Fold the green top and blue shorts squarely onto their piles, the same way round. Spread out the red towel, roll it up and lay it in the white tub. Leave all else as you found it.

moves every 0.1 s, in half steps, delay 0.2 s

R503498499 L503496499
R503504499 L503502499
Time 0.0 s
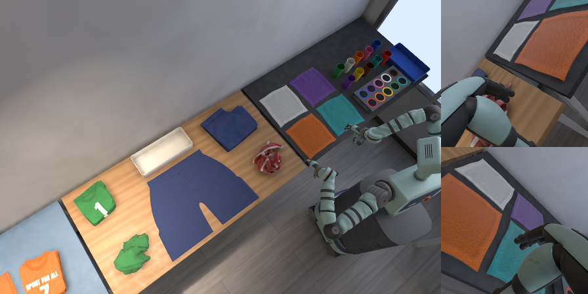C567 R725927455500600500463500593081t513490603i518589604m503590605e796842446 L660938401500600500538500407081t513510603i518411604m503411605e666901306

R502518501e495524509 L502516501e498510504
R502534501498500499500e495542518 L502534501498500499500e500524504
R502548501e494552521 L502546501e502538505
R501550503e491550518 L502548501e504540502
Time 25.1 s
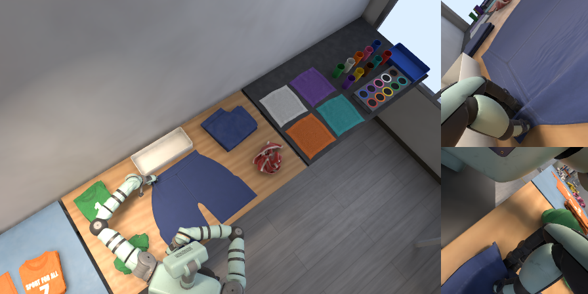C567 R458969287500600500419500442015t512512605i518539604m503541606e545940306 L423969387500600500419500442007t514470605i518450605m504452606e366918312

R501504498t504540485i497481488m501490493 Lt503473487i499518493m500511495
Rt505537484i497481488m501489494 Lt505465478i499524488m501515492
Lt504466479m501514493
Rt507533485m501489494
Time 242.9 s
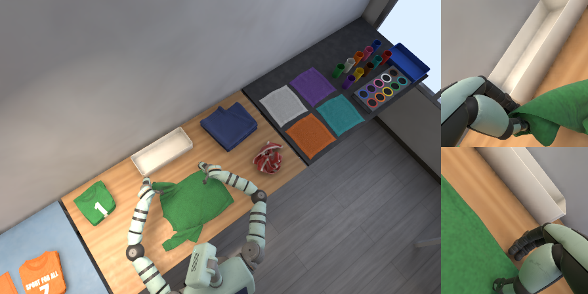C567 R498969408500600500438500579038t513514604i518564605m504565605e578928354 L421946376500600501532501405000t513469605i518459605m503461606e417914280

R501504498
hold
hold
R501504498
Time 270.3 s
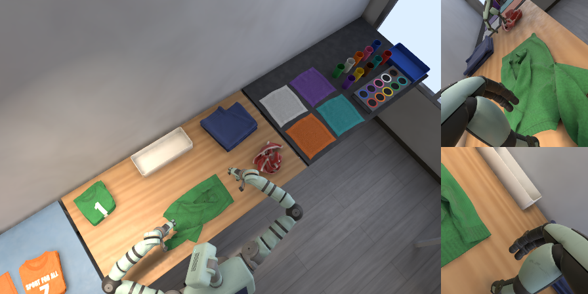C567 R544943389500600500428500570043t513511605i518567606m504566605e620903328 L455938312500600500441500420049t513492604i518430605m503431605e392916243

R484510438500506500500i500501500m500501500 L488524467500514500500t500499500i500502500
R484510438500508500500 L486524466500514500500t500493500i500505500m500503500
R484510438500508500500 L489524465498514499500t499501500i500499500m501500500
R486510439498506499500 L489524465498514499500
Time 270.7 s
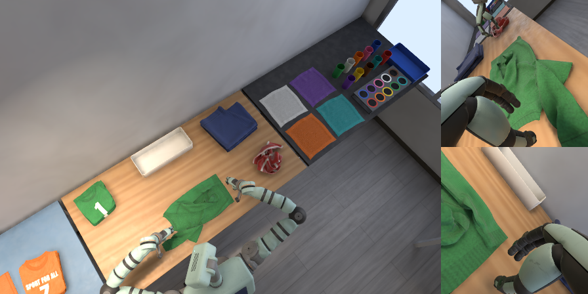C567 R540946375500600501432499574036t513516604i518563605m504564605e622899324 L452944305500600500432500426038t513486604i517436605m503434605e389921235

R484510438497506501500 L486524466500514500500m500499500
R486512444499506502500 L489524470500512500500t500502500
R491522464500504500500 L495528479
R497532487 L497532492500502500500
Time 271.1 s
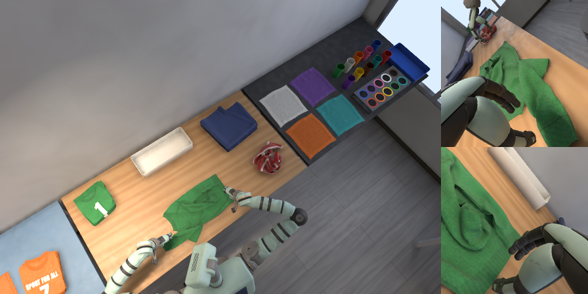C567 R536949362500600501437500577039t513513605i518565605m504566605e623898322 L449950297500600500425501434039t512486604i518435605m504434605e388924226

R500538500 L500532500
R502540501 L502532501
R501538498 L501532498
R502534496 L500530496
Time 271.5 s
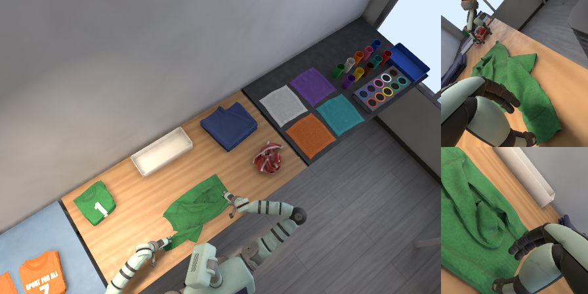C567 R535956358500600501438500579040t513513605i518565605m504566605e622900324 L448958295501600500423501437040t513487604i518435605m503434605e388927222

R501524498 L501522498
R501516498 L501514498
R503512499 L501508498
R503510499 L501506498
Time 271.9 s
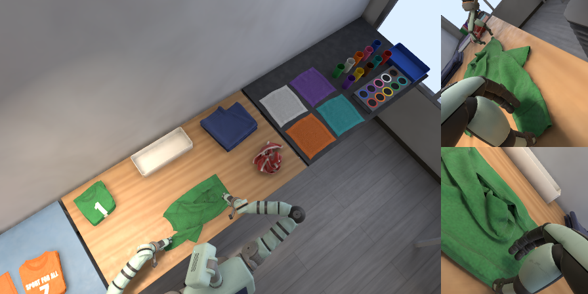C567 R535964358500600500438500579040t513513605i518565605m504566605e622902326 L448964295501600500423501437040t513487604i518435605m503434605e388931222

R501508498 L501508498
R501508498 L501508498
R501504498
hold
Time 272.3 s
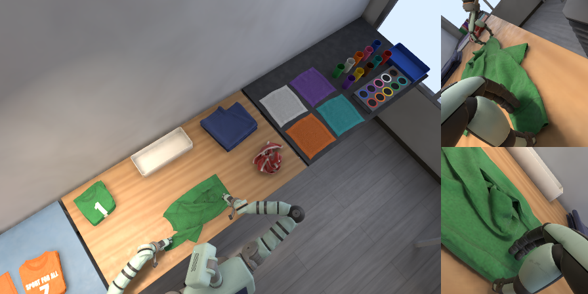C567 R535967358500600500438500579040t513513605i518565605m504566605e621904327 L448967295501600500423501437040t513487604i518435605m503434605e389932221

hold
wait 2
L500498500
R500498500
hold
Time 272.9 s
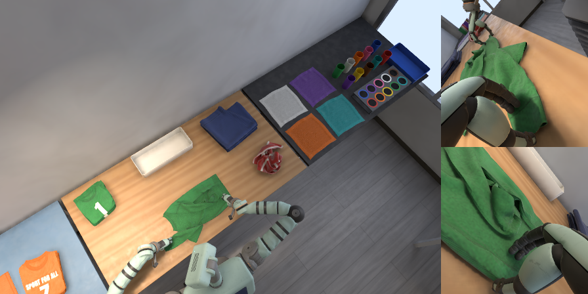C567 R535968358500600500438500579040t513513605i518565605m504566605e621904327 L448968295501600500423501437040t513487604i518435605m503434605e389933221

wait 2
R501498498 L501498498
R501500498 L501500498
R501504498 L501502498
R501504498 L501504498
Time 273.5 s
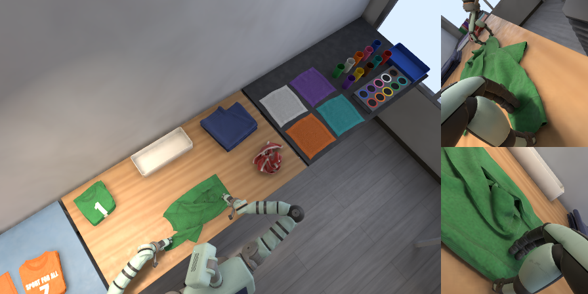C567 R535968358500600500438500579040t513513605i518565605m504566605e621904327 L448968295501600500423501437040t513487604i518435605m503434605e389933222

R503504499 L501504498
R503504499 L501502498
R501504498 L501502498
R501506498
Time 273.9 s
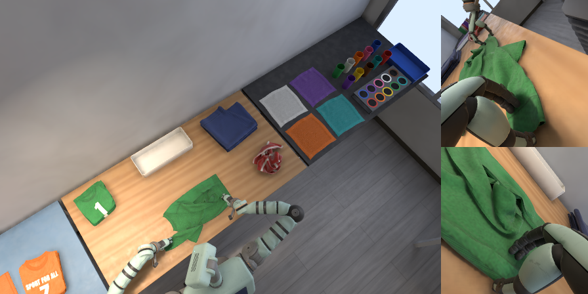C567 R535969358500600501438500579039t513513605i518565605m504566605e621905328 L448969295501600500423501436040t513487604i518435605m503434605e389934221

Ri500501500 L500500500
Rm499500501
hold
hold
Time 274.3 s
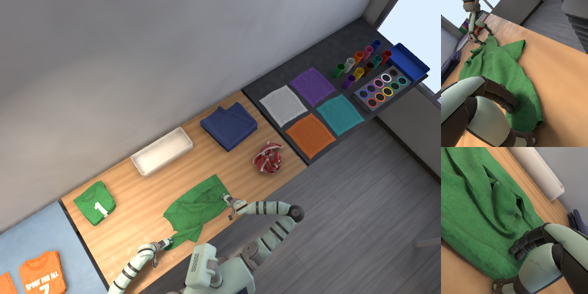C567 R535969358499600501438499579039t513513605i517565605m503565605e621905328 L448969295501600501423501436040t513487604i517435605m503435605e389934221

R503504499 L501502498
hold
Ri501502501 L500500500m500499501
Rm500501501 Li501499501
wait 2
Rt500502500i501499500m500499500 Lt500499500i500501500m500501501
Rt500505500i500495500m500495500 Lt500495500i500506500m500505500
R500504500t500505500i500494500 L503500499m500505500
R500504500t500505500i500494500m500495500 L504500500t500495500i500506500m500506500
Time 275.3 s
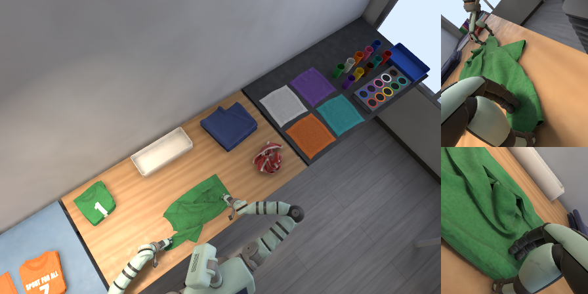C567 R535969358499600501438499579039t513514605i518565606m503565605e621905328 L448969295501600501423501436040t513487604i518435606m503435605e389934221

R500504500t500505500i500494500m500495500 L502502501t500496500i500507500m500505500
R500504500t500505500i500494500m500495500 L502502501t500496500i500507500m500505500
Rt500505500i500493500m500495500 L503500499t500496500i500507499m500505500
R500504500t500505500i500493500m500495500 Lt500496500i500508499m500505500
